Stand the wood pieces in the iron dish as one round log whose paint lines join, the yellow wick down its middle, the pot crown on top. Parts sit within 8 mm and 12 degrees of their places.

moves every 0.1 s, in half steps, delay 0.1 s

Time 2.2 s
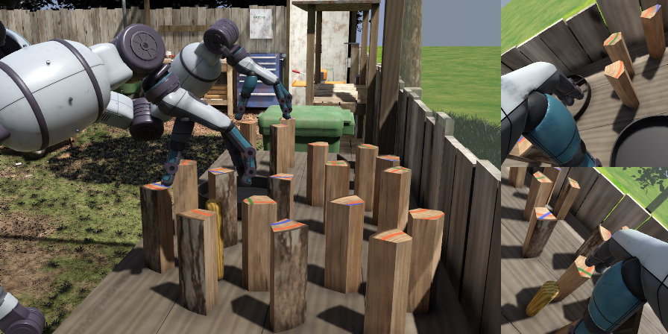C515 R478566479500600500599499515119t521486652i530630654m506630655e372546398 L508561625500600500401500485119t521513652i530370654m506370654e410574680

hold
R500494500 L500492500
R500480500e497478499 L500478500e501492487
R500462500499500498500e495458498 L500460500499500498500e500482477
R499446498e496450500 L499444498e497468475
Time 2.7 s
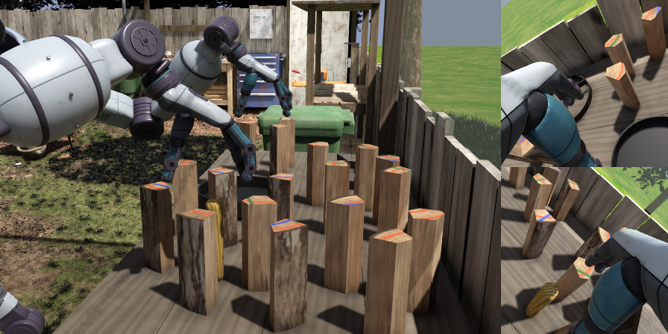C515 R479563479501600500599499515119t521486652i530630654m506630655e373544398 L508558625500600500401500485119t521513652i530370654m506370654e410573678

R497442499502500499500e499456503 L496440500501500497500e498458477
R500442500501500497500e497456503 L498440501e497452480
R500450500e497456503 L500448500e494452483
R500456500e497458503 L500454500e490454485
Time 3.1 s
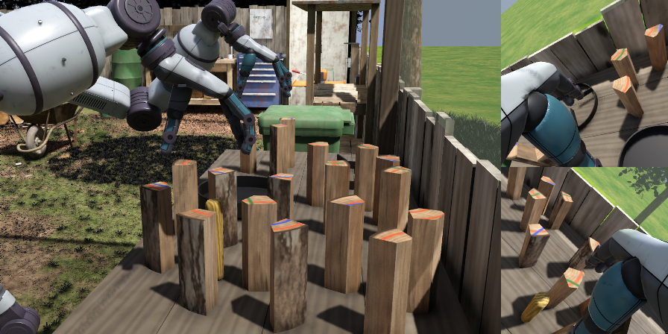C515 R478550479503600501599497515119t521486652i530630654m506630655e372534398 L508544625502600500401502485119t521513652i530370654m506370654e409565674

R500458500e495460504 L500456500e486454486
R498458501e495460504 L500458500e484454485
R498456501e496460506 L500456500e483452483
R498460501e494462507 L500462500e480454482
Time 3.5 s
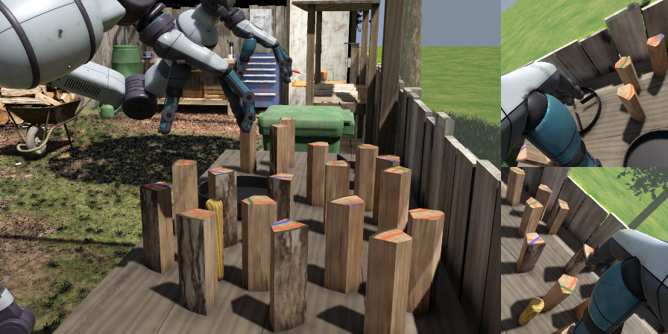C515 R478540479503600500599497515119t521486652i530630654m506630655e371525399 L508534625502600500401502485119t521513652i530370654m506370654e407554670

R500470500e494466507 L500472500e477460479
R502484499501500502500e493470509 L502488499501500502500e473468478
R502500499500500504500e495480508 L504506499e476484477
R503510501 L503518501499500503500e487502483
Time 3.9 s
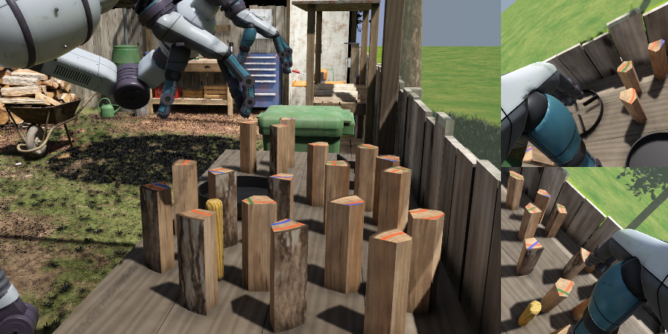C515 R478534479502600501599498515119t521486652i530630654m506630655e370517401 L508528625501600500401501485119t521513652i530370654m506370654e403545666

R503514501 L502520499
hold
hold
hold
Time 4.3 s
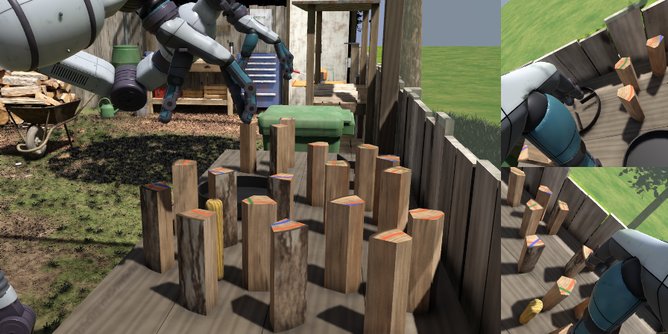C515 R479536479500600500599500515119t521486652i530630654m506630655e370517401 L508532625500600499401500485119t521513652i530370654m506370654e401546663

B503500499
B513500495
B528501488
R511504500 B543501482
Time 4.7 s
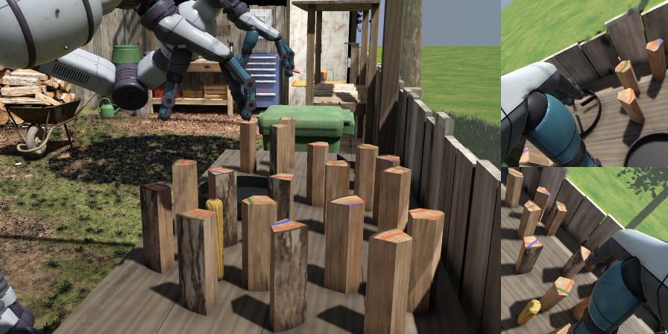C515 R479535478501600500599499514119t521486652i530630654m506630655e371517401 L510530623501600500401501486119t521514652i530370654m506370654e403546663

B553501479
B558501477
B557501477
L496492500 B550501480
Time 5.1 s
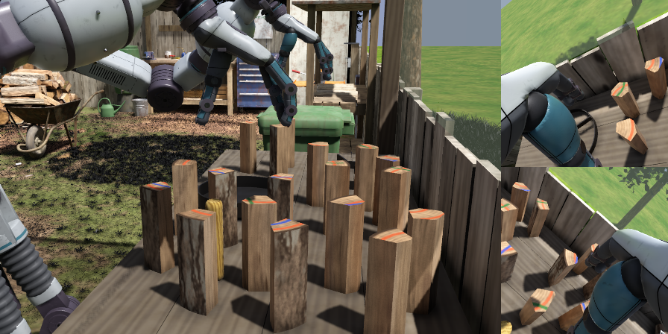C515 R499537470500600500600500508119t521486652i530630654m506630655e382517401 L539532614500600499400500492119t521514652i530370654m506370654e430546661

B539500484
B524500490
hold
hold
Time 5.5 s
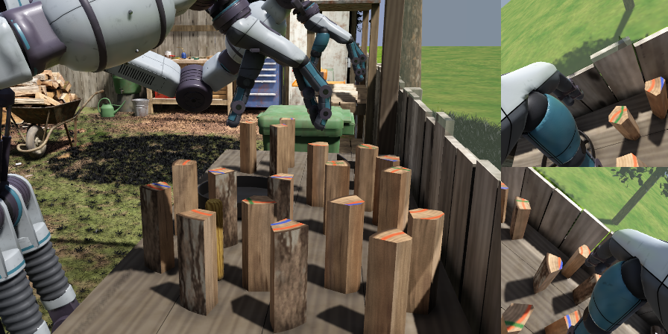C515 R510537465500600500600500504119t521486652i530630654m506630655e392517400 L557532606499600500400499496119t521514652i530370654m506370654e453545657

hold
hold
hold
hold
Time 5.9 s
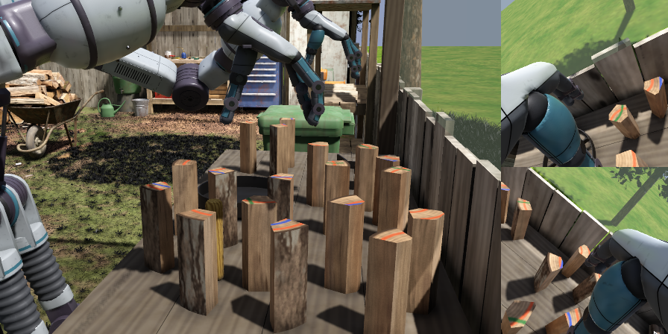C515 R507535465501600500600499504119t521486652i530630654m506630655e391516400 L553530607501600500400501496119t521514652i530370654m506370654e452545657

hold
hold
hold
hold
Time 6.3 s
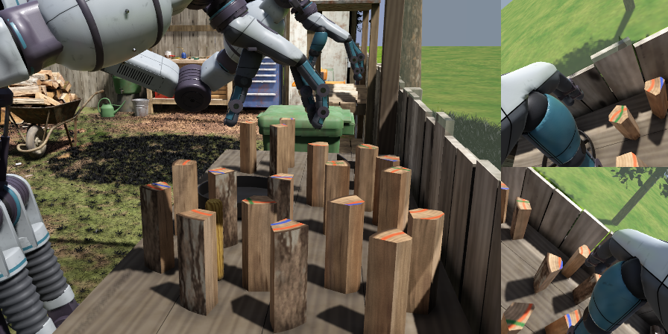C515 R509536465501600500600499504119t521486652i530630654m506630655e392517400 L555531607500600500400500496119t521514652i530370654m506370654e452545657

hold
R503502501
R502504506504500500500
R499504513509502501500
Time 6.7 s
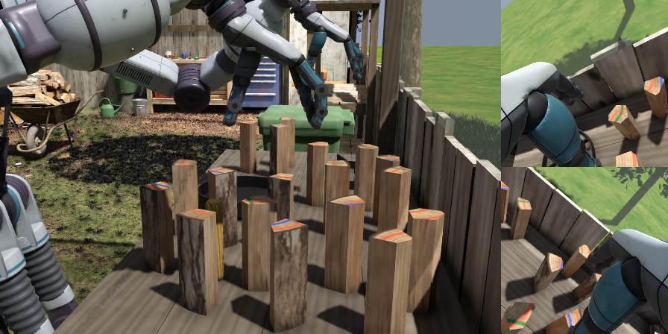C515 R508536465501600501600499504119t521486652i530630654m506630655e392517400 L555531607500600500400500496119t521514652i530370654m506370654e452545657

R496504518513504501500
R498506524517504500500
R498510529522506501500
R496514536525506504500e493502498
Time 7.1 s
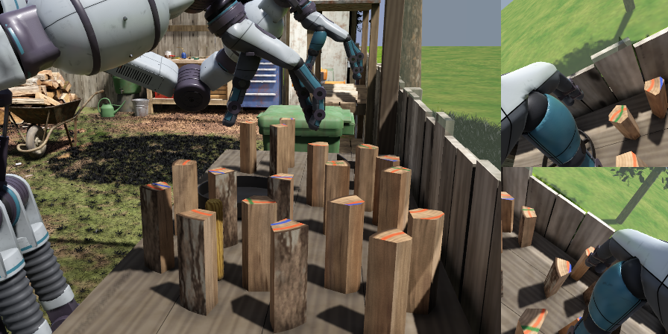C515 R508538470500599512600500501119t521486652i530630654m506630655e391517400 L554531607500600500400500496119t521514652i530370654m506370654e452545657

R496512540530508506500e492498496
R495510544534510506500e490500497
R493508550539512507500e489504498
R492506552544514509500e486504497
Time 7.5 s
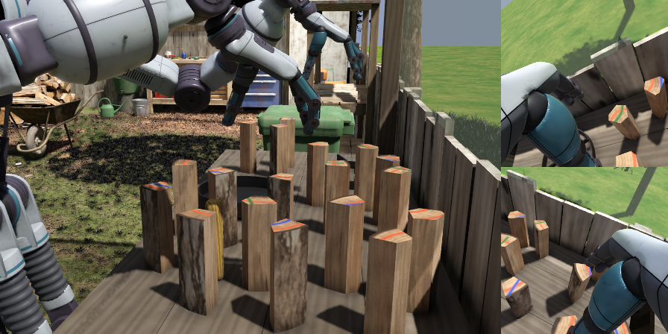C515 R507540480497594534600505495119t521486652i530630654m506630655e389518400 L555531607500600500400500496119t521514652i530370654m506370654e452546657

R490506555547516512500e486504497
R492502554551520515500e486504497
R492494554556522518500e484504497
R494492551559524521500e484504497
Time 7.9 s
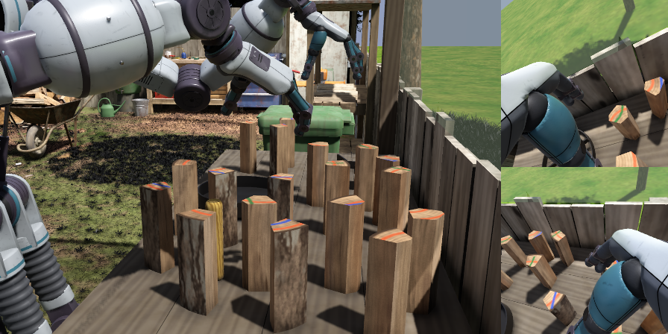C515 R505540494495575565597519486119t521486652i530630654m506630655e387519400 L555531607500600500400500496119t521514652i530370654m506370654e452545657

R495486549562526524500e484504497
R497480544566528529500e482504496
R502474535569530532500e482504496
R508468527575532534500e482504496
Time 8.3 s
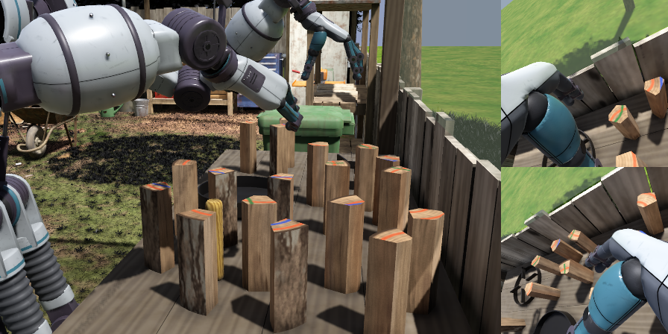C515 R504534505500536593587545483119t521486652i530630654m506630655e383520399 L555531607500600500400500496119t521514652i530370654m506370654e452545657

R513462519580534538500e482506496
R520452508583534540500e482504496
R526446495582534538500
R530444483582532536500
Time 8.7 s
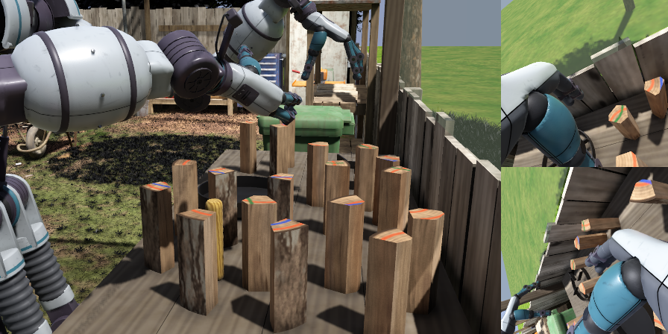C515 R508522508522480596567574500119t521486652i530630654m506630655e380521398 L555531607500600500400500496119t521514652i530370654m506370654e453546657

R532442471582532531500e490516502
R534438460581534528500e492512501
R534436449579534524500e495518504
R532442443576534521500
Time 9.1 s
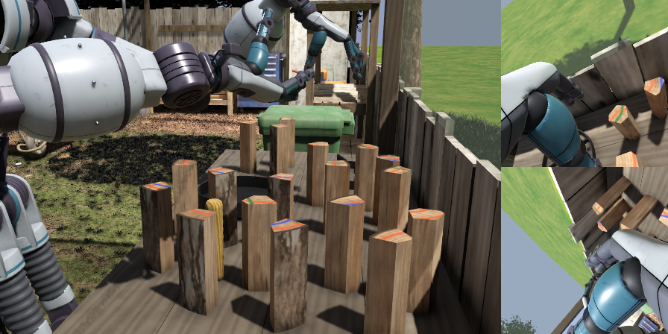C515 R517507499551440561552578534119t521486652i530630654m506630655e377524398 L555531607500600500400500496119t521514652i530370654m506370654e452545657

R530448438571534518500
R526456433564534517500e507536512
R522464432559534516500e511544517
R517474436554534518500e514548520
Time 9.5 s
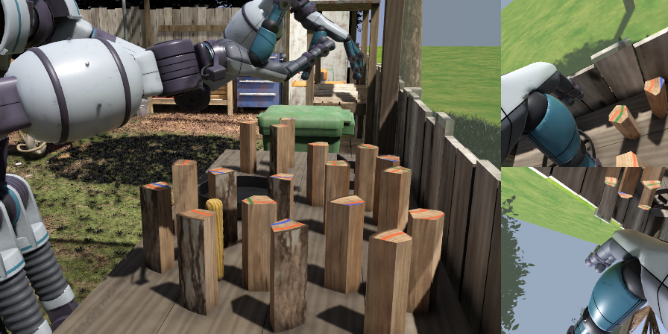C515 R524496483570430511553562557119t521486652i530630654m506630655e378529400 L555531607500600500400500496119t521514652i530370654m506370654e452545657

R513482442547532519500e519550523
R507498450544530522500e522554526
R504510458539526526500e524556530
R498516467535520530500e524552531
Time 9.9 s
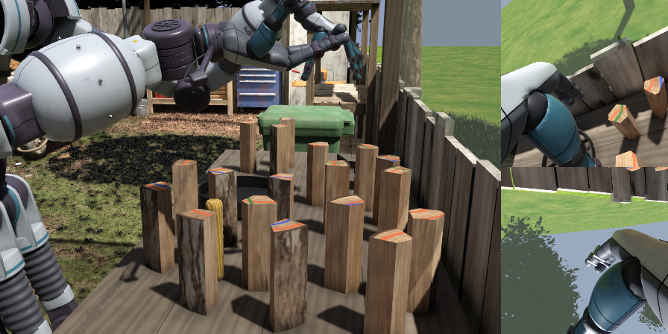C515 R527495470578442475558551564119t521486652i530630654m506630655e381539404 L554531607500600500400500496119t521514652i530370654m506370654e452546657

R495532476532514535500e524546530
R491550482534510539500e521540527
R489562487534508541500e514532520
R485576488536504544500e508524516
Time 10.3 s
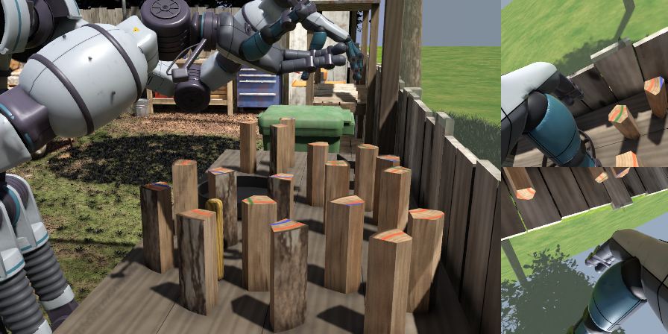C515 R526505463586477454551548571119t521486652i530630654m506630655e385548410 L555531607500600500400500496119t521514652i530370654m506370654e452546657

R479584491536504546500e501516508
R475588490538504546500e494506502
R469588490541506547500e490500497
R462586491541506547500e487494494
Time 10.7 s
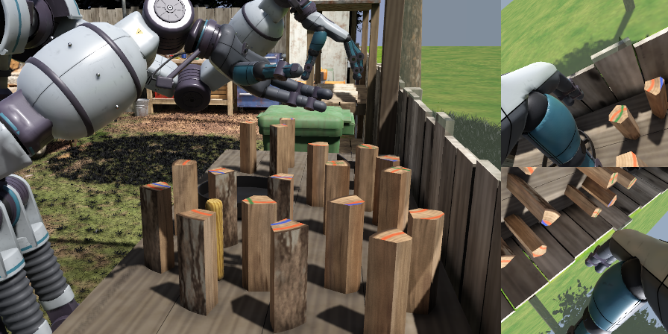C515 R521526461585520451538542583119t521486652i530630654m506630655e385552412 L555531607500600499400500496119t521514652i530370654m506370654e452545657

R458580490539508547500e486490490
R454572491538510546500e485488488
R450564493536510544500e483488489
R449556495535510542500e483488489
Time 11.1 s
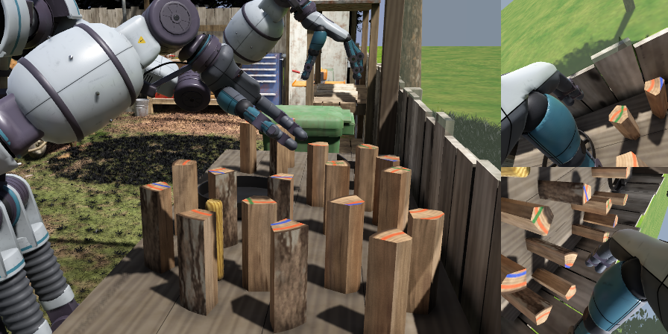C515 R510545460569560459530528591119t521486652i530630654m506630655e381551410 L555531607500600499400500496119t521514652i530370654m506370654e452545657

R448542498532510541500e485484488
R447538501530508540500e488486490
R451528501527508537500e488488490
R454522502525508533500e490488491
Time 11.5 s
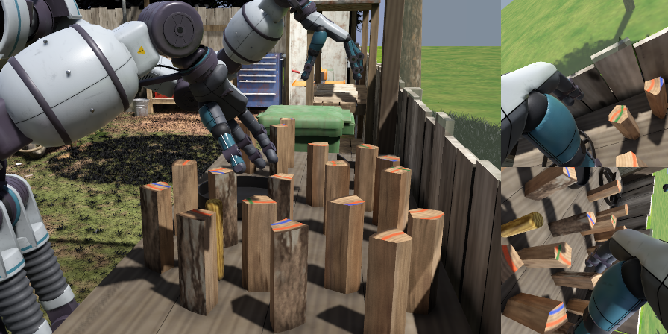C515 R498555460545585472529515594119t521486652i530630654m506630655e377548408 L555531607500600499400500496119t521514652i530370654m506370654e452545657

R456514503523508532500e490488491
R458510503519506529500e491488493
R462504501518506525500e492488495
R465502502517506523500e492492495
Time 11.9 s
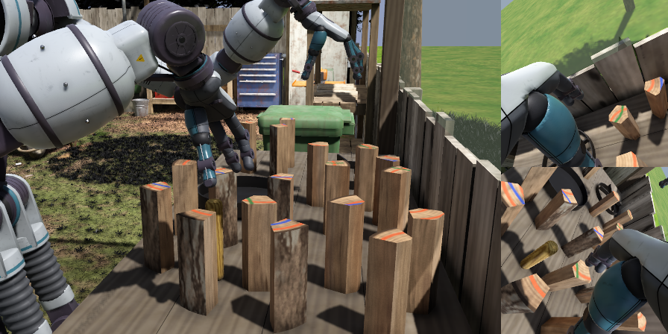C515 R487558462523596485531507595119t521486652i530630654m506630655e375546406 L555531607500600499400500496119t521514652i530370654m506370654e453545657

R469500503515504522500e496492495
R473500502511502519500e496492495
R479496501510502515500e496492495
R481498501509502514500
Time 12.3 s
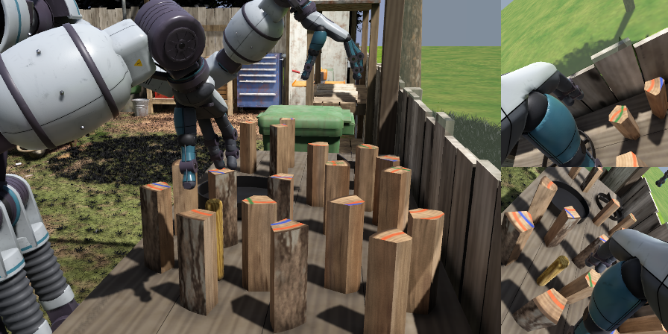C515 R480559463508600495533502594119t521486652i530630654m506630655e373544405 L555531607501600500400500496119t521514652i530370654m506370654e452545657

R485496499506502511500
R489496500505502507500
hold
R498500501501500504500
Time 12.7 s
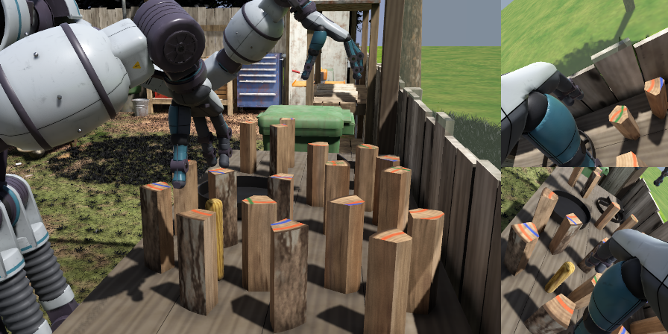C515 R477558463502600500534500594119t521486652i530630654m506630655e372544405 L555531607500600500400500496119t521514652i530370654m506370654e453545657

R500500500501500502500
hold
hold
R500512500500504500500t500501500i500499500m500499500 L492504512t500499500i500501500m500501500
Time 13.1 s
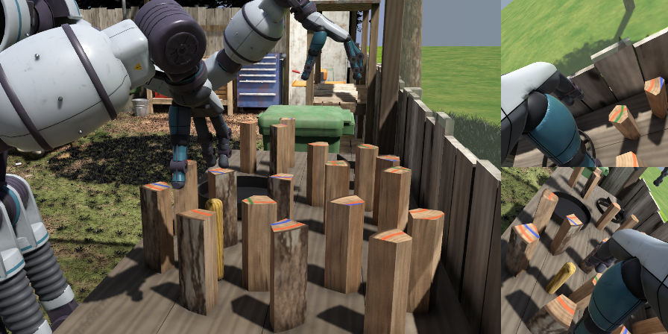C515 R476558463501600500534500594119t521486652i530630654m506630655e372544405 L555531607500600500400500496119t521514652i530370654m506370654e453546657

R500528500500508500500t500504501i500496501m500496500 L483508528500502500500t500496501i500504501m500504500
R500550500500512500500t500504501i500495501m500495500 L466516553500510500500t500493501i500507501m500508500
R499562498500512500500t500506501i500493501m500495500 L451520574500520500500t500491501i500509501m500510500
R500566500500510500500t500507501m500495500 L443524587500540500500t500490500i500510500m500510500
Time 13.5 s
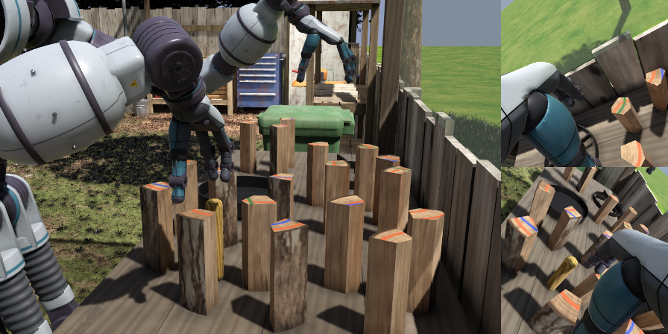C515 R477566462500600500540499591115t522490653i530625655m506626654e370547405 L550533614501600500400501501111t522508653i530377655m506376654e449548663

R500562500t500506500i500496500m500495500 L443524587500560500500t500495500i500504500m500505500
R500550500497502499500t500504500i500497500m500495500 L451522580500568500500t500496500i500503500m500505500
R500536500t500504500i500497500m500495500 L456522570499570503500t500496500m500502500
Rt500505500i500497500m500495500 L458520565499570503500t500485501i500509501m500505500
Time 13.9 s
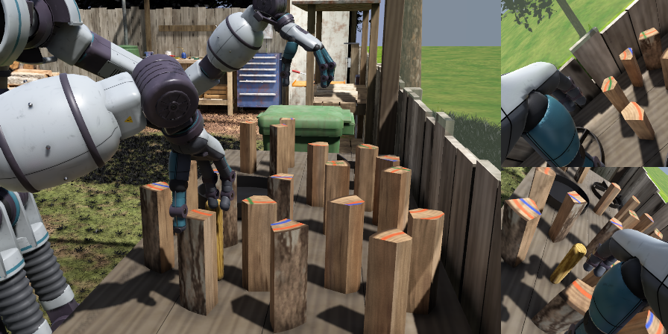C515 R477577463501600500544500590102t522497653i530619655m506621654e365552408 L539538630502600500407501537097t522500653i530384655m506384654e435553680

R500506500i500497500m500495500 L458520565501570502500t500499500i500501500m500501500
R500500500t500504500i500497500m500495500 L459520567501570502500i500500499
Rt500504500i500497500m500495500 L459520567499572503500
Rt499504500i500497500m500495500 L458520565499572503500e485470535
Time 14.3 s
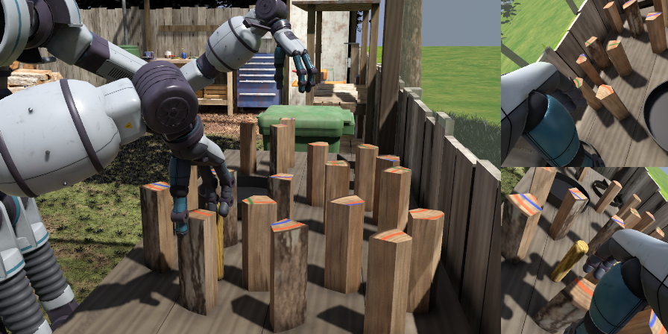C515 R477579462501600500544500590090t522503653i530615655m506613654e365553408 L529543646501600501443500582089t522496653i530387655m506386654e428552690

Rt500504500i500497500m500495500 L460520564501570502500e482446554
Rt500504500i500497500m500495500 L459520567501570502500e481428563
Rt500504500i500497500m500495500 L459520567499570503500e485424557
Rt500504500i500497500m500495500 L458518565499570503500e490424547
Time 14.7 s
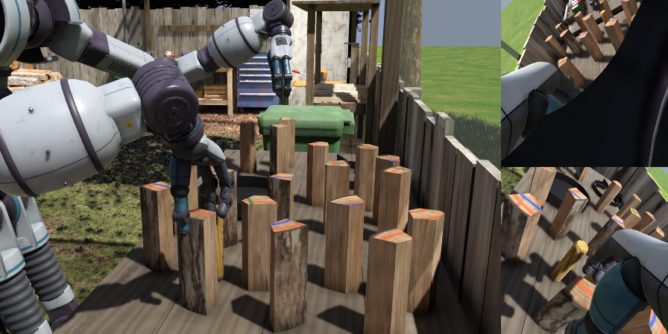C515 R477579462501600500544500590081t522508653i530611655m506607654e365553408 L520547660501600500493500600091t522498653i530387654m506386654e424542701

Rt500504500i500497500m500495500 L458518565501570502500e493426539
Rt500504500i500497500m500495500 L459518567501570502500e495428532
Rt500504500i500497500m500495500 L459520567501570502500e495432527
Rt500504500i500497500m500495500 L458518565501564502500e491434527
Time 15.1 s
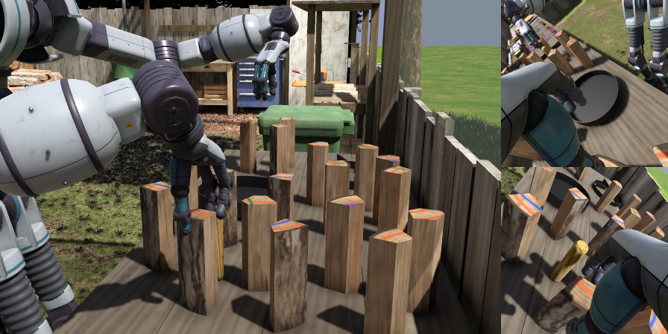C515 R477579462501600500544500590071t522512653i529607655m506601654e365553408 L511551674501600500543500590091t522498653i530387654m506386654e421527710

Rt500504500i500496500m500495500 L457520567503556501500e482426532
Rt500504500m500495500 L452520573503542501500e469428537
Rt500504500i500496500m500495500 L449520576501530502500e460442536
Rt500503500i500496500m500495500 L459518562501516502500e466460528
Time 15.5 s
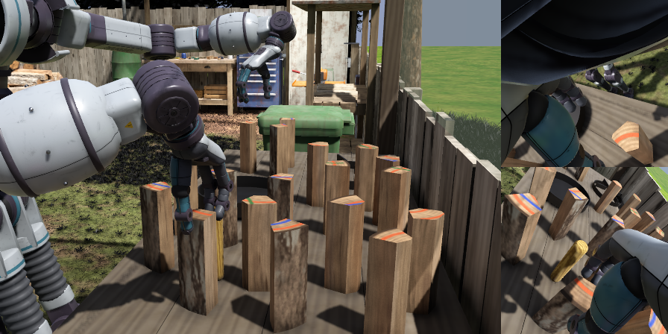C515 R477579462501600500544500590061t522517653i529603655m506594654e365553408 L501556689501600500573499568091t522498653i530387654m506386654e417512717

Rt500504500i500496500m500495500 L474512539e475470520
Rt500504500i500495500m500495500 L488506519e486484509
Rt500504500i500495500m499500500 Le497494503
Rt500504500i500494500m500501500
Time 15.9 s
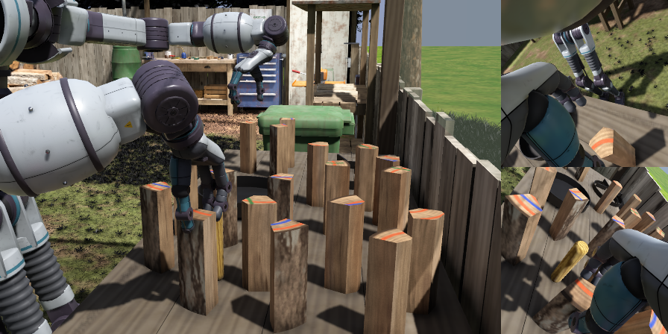C515 R477579463501600500544500590051t522521653i529597655m506589655e365553408 L496558697501600500576499565091t522498653i530387654m506386654e411505722

Rt500499500i500494500
Ri500494500
Ri500497500
Rt500513498i500492498m500496499
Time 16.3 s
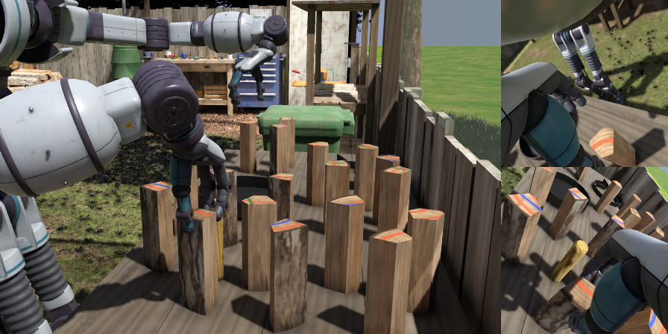C515 R477579462501600500544500590049t522521654i529591655m506591655e365553408 L496558696501600501576499565091t522498653i530387654m506386654e411505722

Rt502527494i500485496m500492497
Rt503537490i500478494m500488496
Ri500478494
Ri500477494m500488497
hold
R500498500 L500500500
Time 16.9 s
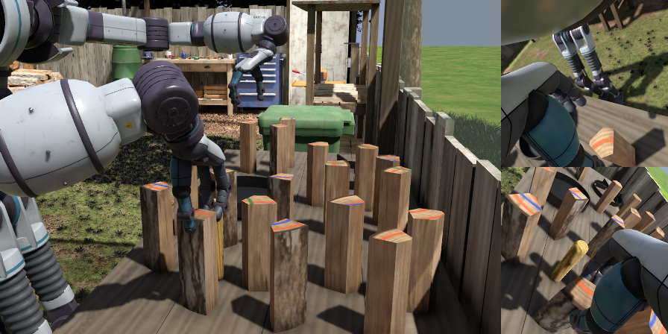C515 R477579462501600500544500590044t521525653i530589654m506589654e365553408 L496558696501600501576499565091t522498653i530387654m506386654e411505722

R500488500
R500474500
R500448500
R500422500501502502500
R500394500500506500500
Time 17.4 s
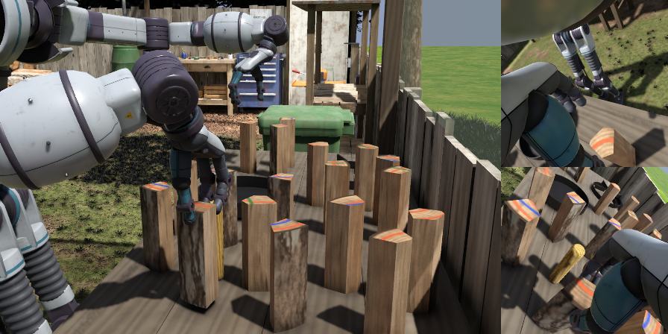C515 R477574462501600500544500590044t521525653i530589654m506589654e366551407 L496558696501600501576499565091t522498653i530387654m506386654e411505722

R499378503500510500500
R499372509500514500500
R500372517501520502500
R499384537501524502500
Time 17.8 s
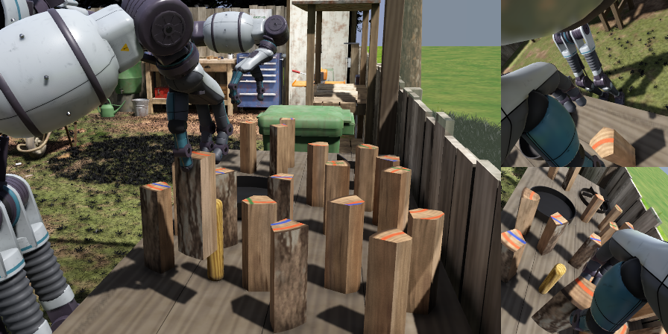C515 R477549463501600499550500587044t521525653i530589654m506589654e371539403 L496558696501600501576499565091t522498653i530387654m506386654e411505722

R497400556500526500500
R497426573502526499500e533454492
R498450582502526499500e544476503
R498470592502526499500e563512519
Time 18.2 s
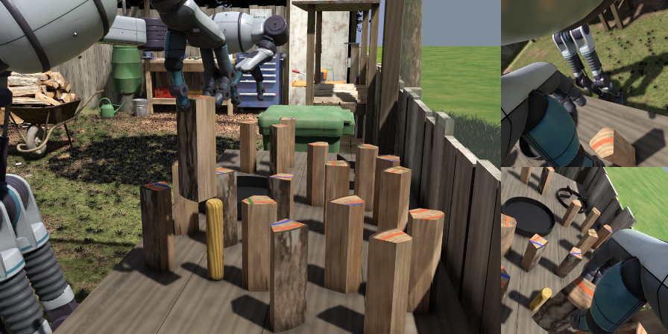C515 R476528474500600499565501576044t521525653i530589654m506589654e378525399 L496558696501600501576499565091t522498653i530387654m506386654e411505722

R499484607502528499500e583530533
R498496622502530499500e600536544
R499500629500532500500e618538559
R498502631500534500500e630538575
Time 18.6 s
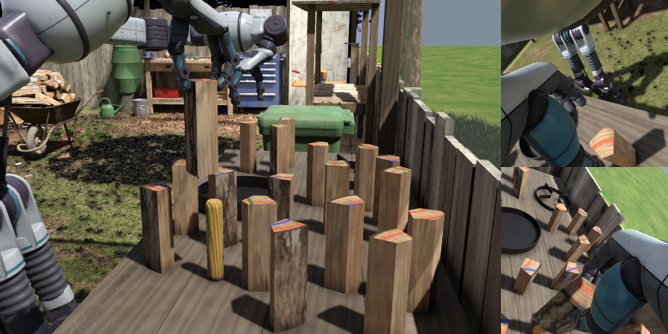C515 R476524496500600499580501560044t521525653i530589654m506589654e395530405 L496558696501600501576499565091t522498653i530387654m506386654e411505722

R496502634500534500500e637532592
R496504634500534500500e638526607
R496502632500534500500e637518622
R496502627500532500500e627510630
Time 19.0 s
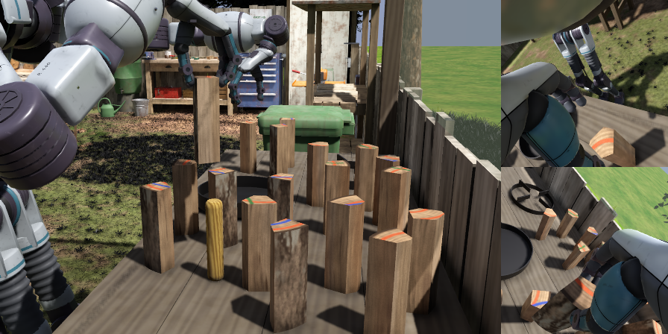C515 R475525525499600499593501538044t521525653i530589654m506589654e425537425 L496558696501600501576499565091t522498653i530387654m506386654e411505722

R496502617500530500500e608486613
R497502606499528498500t505535490e591436579
R497502601499526498500e580396560
R496502599502526499500e574382562
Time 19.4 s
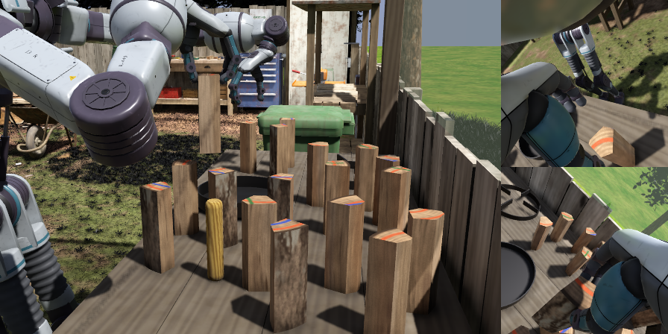C515 R474526550500600499599501515044t521525653i530589654m506589654e449532448 L496558697501600501576499565091t522498653i530387654m506386654e411505722

R496506604502528499500e569378577
R496516617501530502500e567380601
R498518627502532499500e563384624
R498530627502532499500e551406637
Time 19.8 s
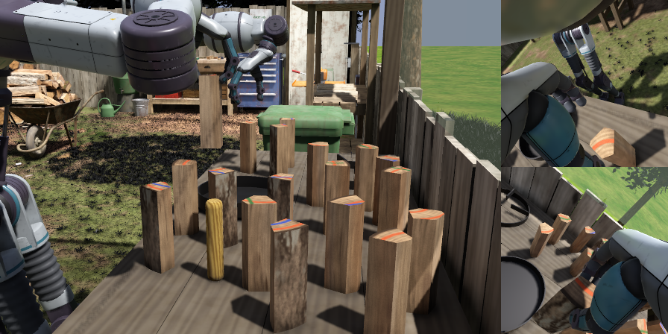C515 R473528573500600499600500494043t522525653i530589654m506589654e465506466 L496558696501600501576499565091t522498653i530387654m506386654e411505722

R497542623500530500500e537420640
R496552615502526499500e522412635
R494566605502524499500e508406625
R496586587502518499500e499416613
